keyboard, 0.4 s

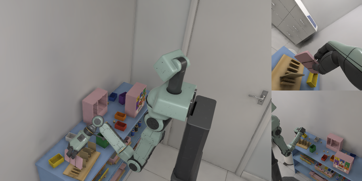R -291 1219 1015, -39 92 2, -53 -20 -82, 6, tips 20 42 148, 31 68 150, 8 68 150, -14 51 67. Base. Camera 1375, 4 57 82, 100 -8 0

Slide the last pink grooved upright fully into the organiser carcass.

> a3 r16 w36 k10 e12 j3 x6
